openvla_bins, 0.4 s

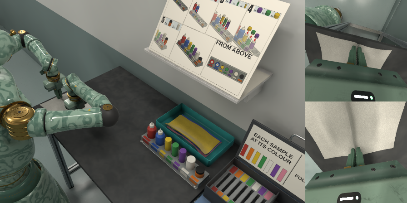R -372 73 1354, -1 76 65, 71 -46 53, 4. L -521 -30 1471, 0 76 66, 72 -45 53, 5. Base. Camera 962, 0 -75 -66

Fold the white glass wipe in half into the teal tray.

128 128 128 129 128 128 1 128 128 128 129 129 127 1 128 128 128
